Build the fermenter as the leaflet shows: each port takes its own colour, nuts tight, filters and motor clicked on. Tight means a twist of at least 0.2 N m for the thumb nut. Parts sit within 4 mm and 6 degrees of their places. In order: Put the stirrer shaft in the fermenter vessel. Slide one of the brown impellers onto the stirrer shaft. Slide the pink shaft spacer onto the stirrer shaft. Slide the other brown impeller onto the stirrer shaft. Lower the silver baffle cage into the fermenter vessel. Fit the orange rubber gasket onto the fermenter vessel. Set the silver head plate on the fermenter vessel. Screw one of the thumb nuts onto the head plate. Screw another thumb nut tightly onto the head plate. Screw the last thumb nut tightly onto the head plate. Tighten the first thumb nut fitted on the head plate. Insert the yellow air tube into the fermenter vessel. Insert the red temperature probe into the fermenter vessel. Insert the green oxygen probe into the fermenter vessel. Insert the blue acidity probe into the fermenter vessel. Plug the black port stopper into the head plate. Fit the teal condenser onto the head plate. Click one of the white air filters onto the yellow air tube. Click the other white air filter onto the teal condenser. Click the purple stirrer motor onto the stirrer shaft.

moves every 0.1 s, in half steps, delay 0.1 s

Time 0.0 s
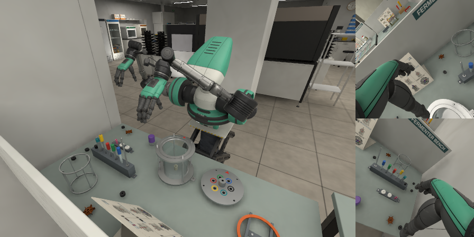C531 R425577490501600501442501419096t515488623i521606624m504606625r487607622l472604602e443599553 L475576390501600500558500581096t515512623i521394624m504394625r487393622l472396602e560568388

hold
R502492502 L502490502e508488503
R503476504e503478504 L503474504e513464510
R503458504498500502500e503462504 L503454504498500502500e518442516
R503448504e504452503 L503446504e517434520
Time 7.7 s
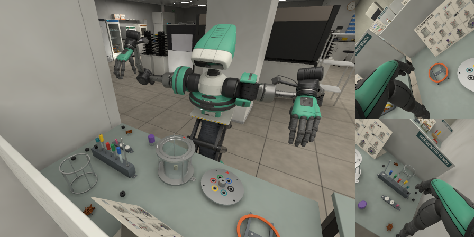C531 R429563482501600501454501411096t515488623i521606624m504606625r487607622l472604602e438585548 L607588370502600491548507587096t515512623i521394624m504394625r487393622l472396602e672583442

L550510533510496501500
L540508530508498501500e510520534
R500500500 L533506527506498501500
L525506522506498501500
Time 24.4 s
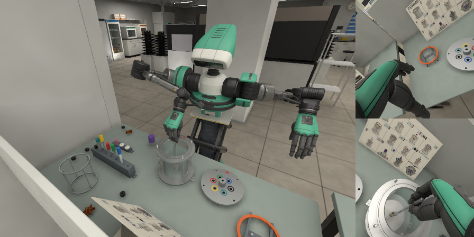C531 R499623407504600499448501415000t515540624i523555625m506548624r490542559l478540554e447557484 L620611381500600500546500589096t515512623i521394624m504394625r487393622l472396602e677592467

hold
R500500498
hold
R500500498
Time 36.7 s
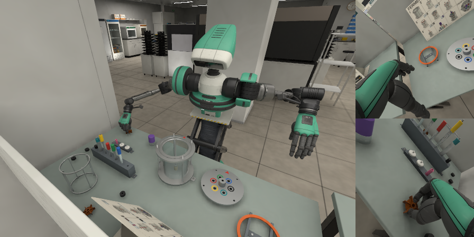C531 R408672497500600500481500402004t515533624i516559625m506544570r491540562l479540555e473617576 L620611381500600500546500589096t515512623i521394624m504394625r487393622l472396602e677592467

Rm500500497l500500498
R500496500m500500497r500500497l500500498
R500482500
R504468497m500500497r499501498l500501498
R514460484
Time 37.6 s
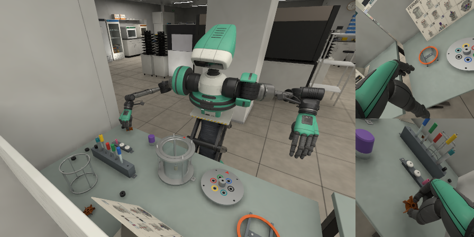C531 R414662490500600500481500402004t515533624i516559625m506545563r490541557l478541551e472615576 L620611381500600500546500589096t515512623i521394624m504394625r487393622l472396602e677592467

R561428419r500502499e459476487
R561428417500502500500
R561430417
R561430417498502498500
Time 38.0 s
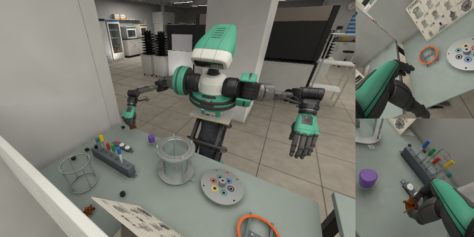C531 R426647474499600500480500402005t515533624i516559625m506546562r490543556l478542551e464610573 L620611381500600500546500589096t515512623i521394624m504394625r487393622l472396602e677592467

R563430418498504498500
R568434416
R572438417500504500500
R577442419500504500500
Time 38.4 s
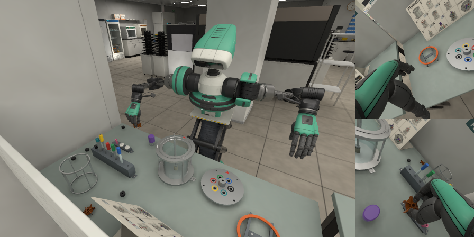C531 R440632456500600500478500402005t515533624i516559625m506546562r490543556l478542551e449602562 L620611381500600500546500589096t515512623i521394624m504394625r487393622l472396602e677592467

R581446422498504500500
R585448422498504498500
R589450423498504498500e469386397
R589452425e488392392
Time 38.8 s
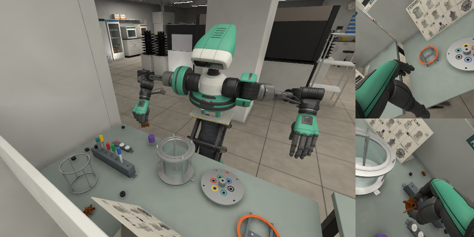C531 R457621439500600501475501403005t515533624i516559625m506546562r490543556l478542551e436580544 L620611381500600500546500589096t515512623i521394624m504394625r487393622l472396602e677592467

R591454425498502498500e505398388
R591452425e521404388
R591454425498502500500e533416389
R588456427498502500500e542428395
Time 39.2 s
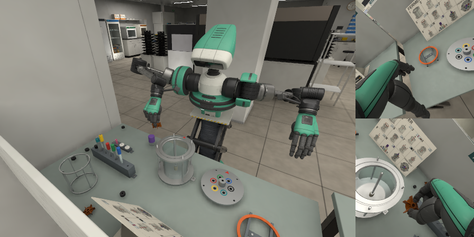C531 R476611423500600501473500404005t515533624i516559625m506546562r490543556l478542551e437557520 L620611381500600500546500589096t515512623i521394624m504394625r487393622l472396602e677592467

R586458431e549440404
R572468443498502498500e547456421
R556480457e538474440
R532496472e523488463
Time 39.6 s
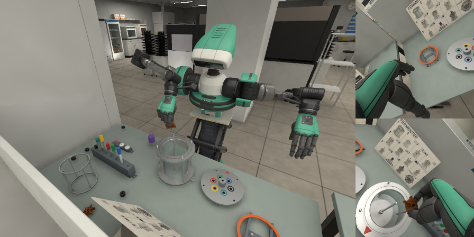C531 R494603409500600501472500404005t515533624i516559625m506546562r490543556l478542551e447544499 L621611381500600500546500589096t515512623i521394624m504394625r487393622l472396602e677592467

R514512488e509500481
R503512496
hold
hold
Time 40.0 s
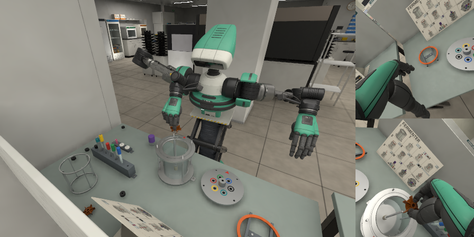C531 R498604405500600500471500404005t515533624i516559625m506546562r490543556l478542551e450543494 L620611381500600500546500589096t515512623i521394624m504394625r487393622l472396602e677592467

hold
R498518502500500502500
R497538504e491520491
R497548506499500504500e484534486
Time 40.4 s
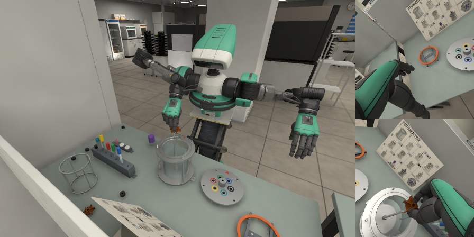C531 R498607405500600500471500404005t515533624i516559625m506546562r490543556l478542551e449543494 L621611381500600500546500589096t515512623i521394624m504394625r487393622l472396602e677592467

R495546505e487528488
R497536504e495514491
R500526502e499510492
R500518500
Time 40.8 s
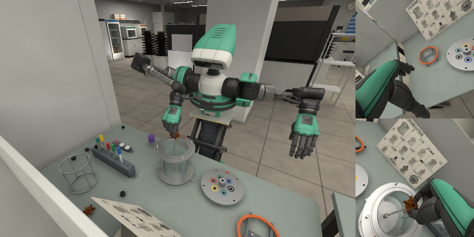C531 R497615406498600499471499404005t515533624i516559625m506546562r490543556l478542551e447548491 L620611381500600500546500589096t515512623i521394624m504394625r487393622l472396602e677592467

R500518500
R500524500
R500532500
R500534500
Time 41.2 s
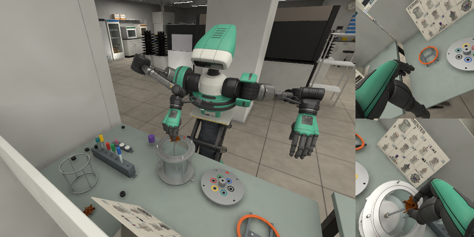C531 R497620406498600499471499404005t515533624i516559625m506546562r490543556l478542551e447550490 L620611381500600500546500589096t515512623i521394624m504394625r487393622l472396602e677592467

R500534500
R500534500
R500532500
R500520500
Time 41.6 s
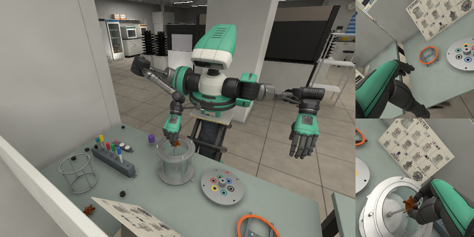C531 R498628406498600499471499404005t515533624i516559625m506546562r490543556l478542551e447552488 L620611381500600500546500589096t515512623i521394624m504394625r487393622l472396602e677592467

hold
R500500502
hold
hold
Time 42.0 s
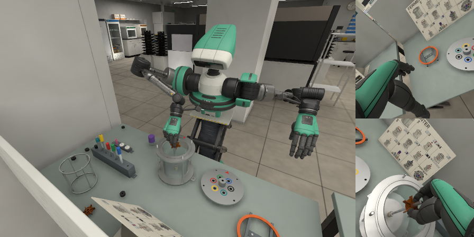C531 R498629406498600499471499404005t516532624i516559625m506546562r490543556l478542551e447553487 L620611381500600500546500589096t515512623i521394624m504394625r487393622l472396602e677592467

hold
Rt502513496i502490497m500499501
Rt501502500i500504501m500496511r500500501
Rt500482503i502525503m499506540r500498502l500499501
Rt499465501i505538501m498539559r500499503
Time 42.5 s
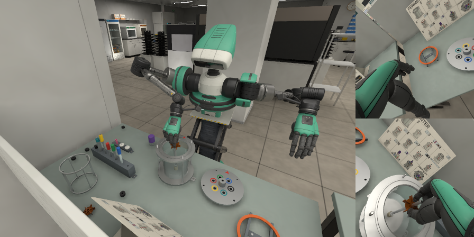C531 R498629406498600499471499404004t517533625i516562626m506542569r490543556l478542551e447553487 L620611381500600500546500589096t515512623i521394624m504394625r487393622l472396602e677592467

Rt499458498i505532499m500557549r500498507l501497505
Ri503517498m501554522r500499505l500500506
Ri504512497l501499506
Rm501513499r500500502
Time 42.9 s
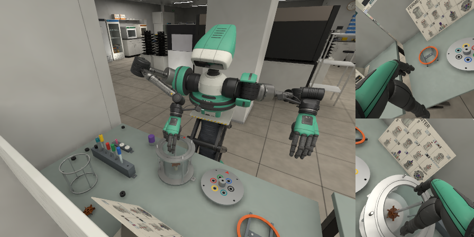C531 R497629406498600499471499404093t515491624i521598626m506599626r490541562l478540556e447553487 L620611381500600500546500589096t515512623i521394624m504394625r487393622l472396602e677592467

Rl501499503
Rr500500502
Rr500500502l500500501
hold
R500498500t499505501i500498500m500498500
